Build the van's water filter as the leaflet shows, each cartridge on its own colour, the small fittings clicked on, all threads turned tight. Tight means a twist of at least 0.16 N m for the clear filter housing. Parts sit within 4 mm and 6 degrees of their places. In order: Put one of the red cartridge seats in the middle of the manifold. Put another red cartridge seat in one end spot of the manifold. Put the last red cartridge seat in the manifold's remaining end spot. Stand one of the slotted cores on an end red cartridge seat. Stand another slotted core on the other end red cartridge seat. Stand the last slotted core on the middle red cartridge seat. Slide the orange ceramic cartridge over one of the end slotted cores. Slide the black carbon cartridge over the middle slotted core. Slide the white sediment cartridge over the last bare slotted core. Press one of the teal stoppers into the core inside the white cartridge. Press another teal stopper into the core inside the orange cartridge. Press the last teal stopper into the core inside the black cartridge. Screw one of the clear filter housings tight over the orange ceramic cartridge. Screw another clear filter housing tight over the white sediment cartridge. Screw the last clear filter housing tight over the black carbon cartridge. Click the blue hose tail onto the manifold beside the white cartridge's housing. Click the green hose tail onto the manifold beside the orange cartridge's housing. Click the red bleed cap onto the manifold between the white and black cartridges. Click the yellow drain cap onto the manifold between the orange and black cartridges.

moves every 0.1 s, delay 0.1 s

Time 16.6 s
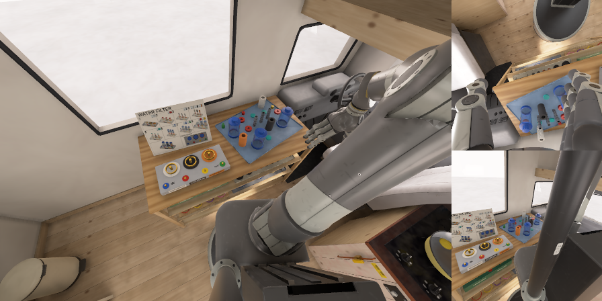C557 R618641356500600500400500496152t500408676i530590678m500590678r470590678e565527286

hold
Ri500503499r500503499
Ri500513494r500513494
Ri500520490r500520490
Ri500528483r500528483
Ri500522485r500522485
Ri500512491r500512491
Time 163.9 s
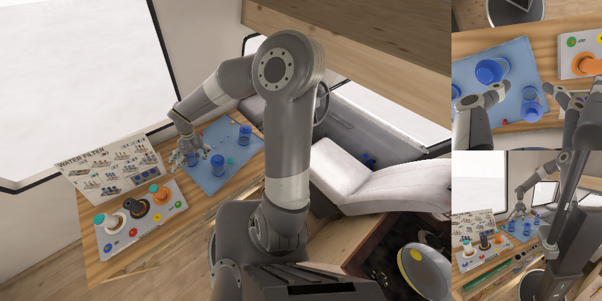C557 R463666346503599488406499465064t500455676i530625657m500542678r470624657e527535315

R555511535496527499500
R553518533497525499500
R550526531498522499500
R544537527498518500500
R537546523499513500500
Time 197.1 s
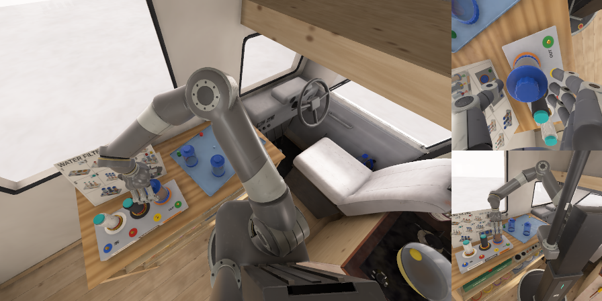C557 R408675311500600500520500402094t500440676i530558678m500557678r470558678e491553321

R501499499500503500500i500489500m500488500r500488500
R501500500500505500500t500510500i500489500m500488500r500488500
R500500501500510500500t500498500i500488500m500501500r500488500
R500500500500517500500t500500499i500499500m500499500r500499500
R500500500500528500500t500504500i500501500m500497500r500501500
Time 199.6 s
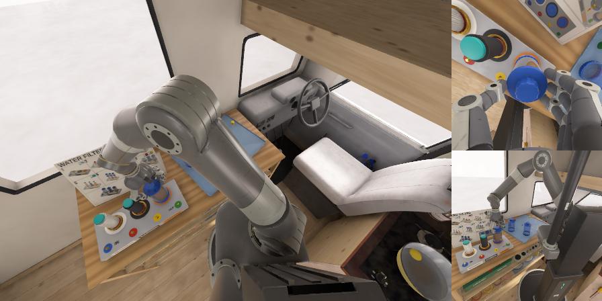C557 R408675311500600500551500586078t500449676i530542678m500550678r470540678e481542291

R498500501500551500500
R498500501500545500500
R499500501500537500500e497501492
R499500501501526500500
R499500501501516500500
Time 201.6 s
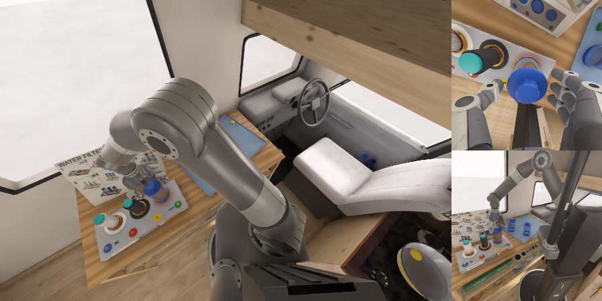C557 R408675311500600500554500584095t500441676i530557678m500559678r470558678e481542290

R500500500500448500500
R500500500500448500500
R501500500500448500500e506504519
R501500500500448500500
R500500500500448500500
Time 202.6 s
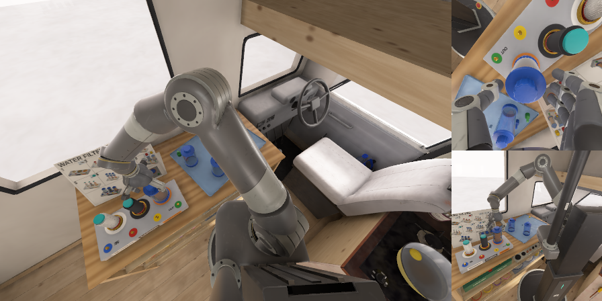C557 R408675311500600500401499511095t500440676i530558678m500558678r470558678e487546307

R500500500500448500500
R500500501500447499500
R501500500500448499500
R500500500500449500500
R500500500500451500500
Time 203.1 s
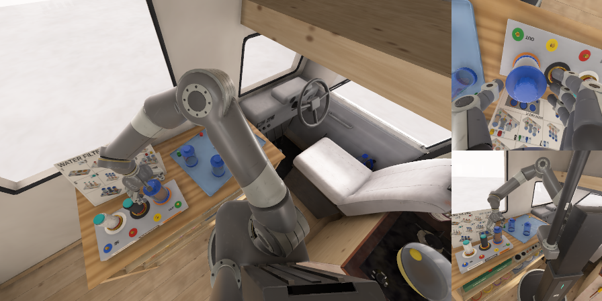C557 R408675311500600500439500421095t500440676i530558678m500558678r470558678e489550315

R500500500500456500500e504509513
R500500500500463500500
R501500500500473500500
R501500500500483500500
R500500499500491500500
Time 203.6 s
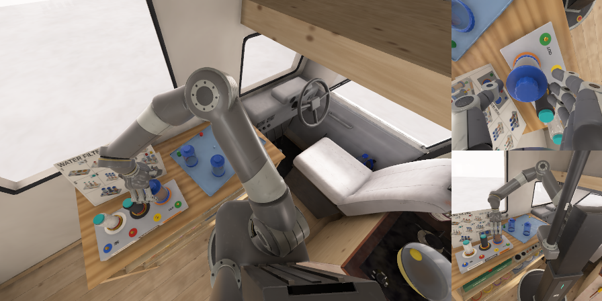C557 R408675311500600500512500401095t500440676i530558678m500558678r470558678e491553321

hold
R500500500
hold
hold
R500500500500501500500t500508500i500493500m500493500r500493500
R500500500500502500500t500512500i500489500m500488500r500488500
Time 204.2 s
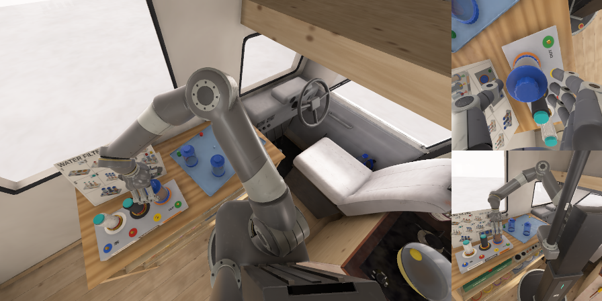C557 R408675311500600500519500402094t500440676i530558678m500558678r470558678e491554321

R500500500500503500500i500489500m500488500r500489500
R500499500500505500500t500511500i500488500m500488500r500488500
R500499500500510500500t500498500i500488500m500501500r500488500
R500500500500517500500t500501500i500500499m500499500r500500499
R501500500500527500500t500506499i500502499m500496499r500502499
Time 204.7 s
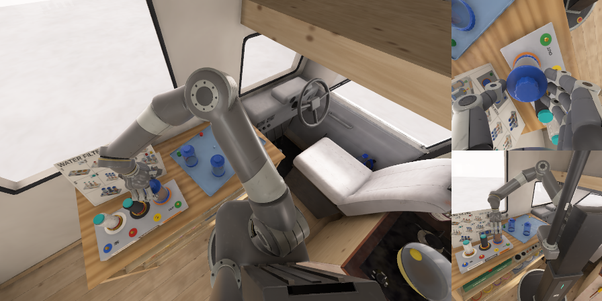C557 R408675311500600500506500400080t500447677i530542679m500551679r470540678e491553321

R501500500500537500500t500512498i500501499m500493499r500501499
R500500499500543500500t500513498i500497499
R500500499500547500500t500513499i500495500m500491500r500495500
R500499498500550500500t500513499i500495500m500490499
R500499498500552500500
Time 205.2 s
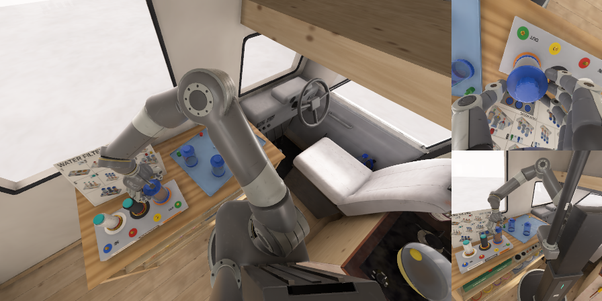C557 R408675312500600500434500425078t500449676i530543678m500551678r470541677e489550315

R499500498500552500500e496494489
R499500498500552500500
R499499498500552500500r500499500
R499499498500552501500
R498500498500552501500
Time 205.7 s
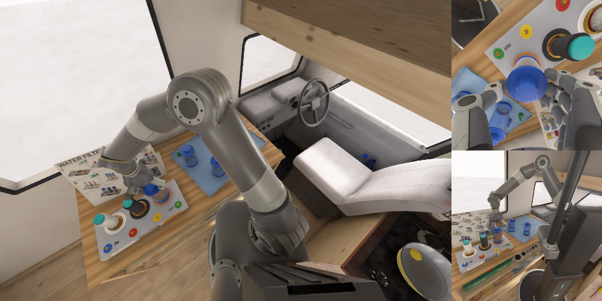C557 R408675312500600500401500517078t500449676i530542678m500550678r470540678e487547308

R498499498500551500500
R498499499500551500500
R498500499500552501500
R498499499500552501500
R497499499500552500500
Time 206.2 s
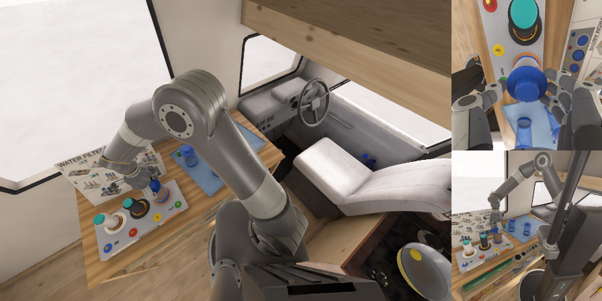C557 R408676311500600500462500592078t500449676i530542678m500550678r470540678e484544300

R497500500500551500500
R498500500500551500500
R498499500501552500500
R498500500501552500500e496499487
R498500501500552501500
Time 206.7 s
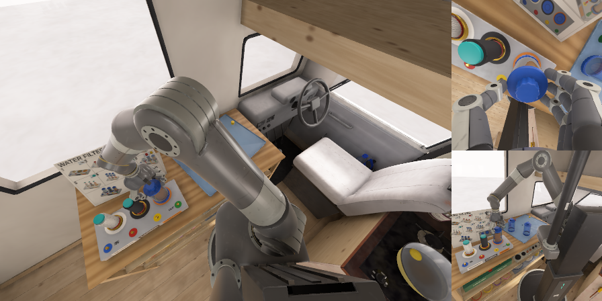C557 R408676311501600500558500582078t500450676i530542678m500551678r470541678e480542291

R499499502500551501500
R499500501501545500500
R499500501500538500500
R500499501500528500500
R500499501500518500500
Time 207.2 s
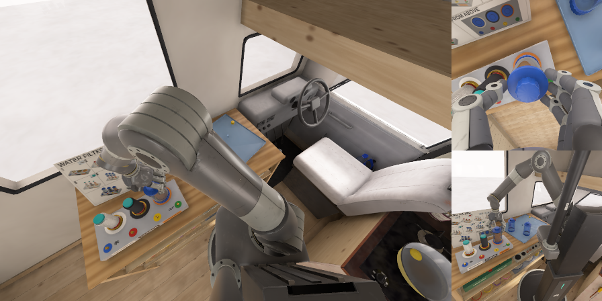C557 R408676311500600500599500510078t500450676i530543678m500551678r470541678e478542284

R500500501500508500500
Ri500495499m500488499r500497499
hold
R500499501501500500500
hold
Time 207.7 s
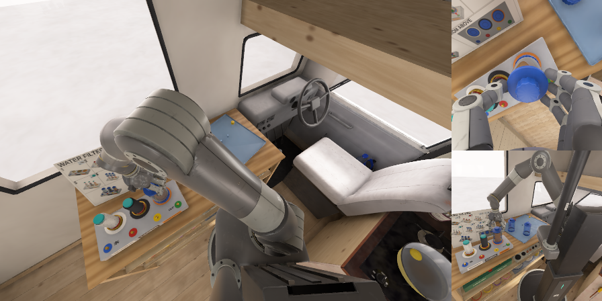C557 R408676311500600500600500499078t500450676i530543678m500551678r470541677e477542283

hold
R500499501500499500500t500509499i500496500m500491500
R500499501500497500500t500503500i500499500m500496500r500499500
R500499501500490500500t500499500i500501500m500501500r500501500
R501499501500483500500t500498500i500502500m500502500r500502500
R500500501500472500500t500497500i500503500m500503500r500503500
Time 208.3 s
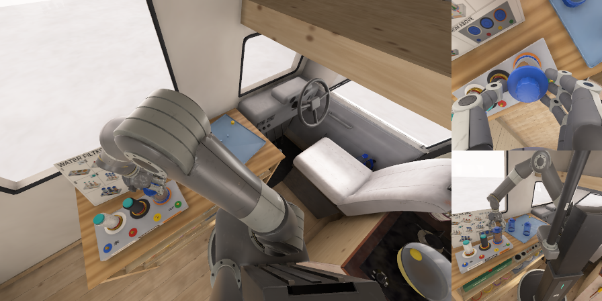C557 R408676311500600500600500502079t500450676i530543678m500552678r470541678e477542283

R500500500500462500500t500496500i500504500m500504500r500504500
R501500500500455500500t500491500i500513500m500509500r500516500
R501500500500450500500t500493500m500506500r500516500
R500500500500448500500m500502500r500510500
R500500500499448500500m500497500
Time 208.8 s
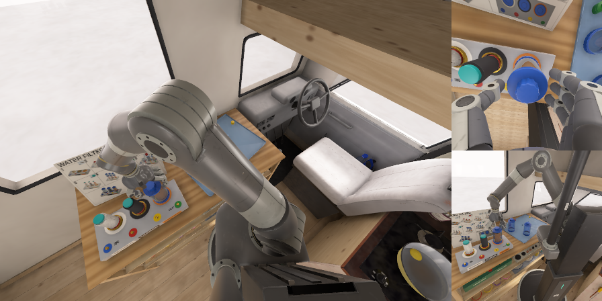C557 R408675311500600501570500572095t500442676i530554678m500560678r470555678e480542289

R500500500499448500500m500497500
R501500500500448500500
R501500500500448500500
R500500499500448500500
R500500500500448500500e506504518
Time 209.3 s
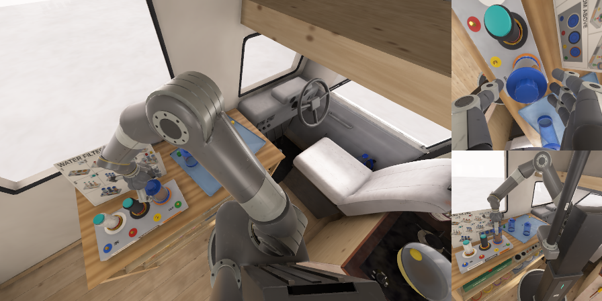C557 R408675311500600500476500597094t500441676i530557678m500558678r470558678e483543297

R501500500500448500500
R501500500500448500500
R500500500500448500500
R500500500500448499500
R500500501500448500500
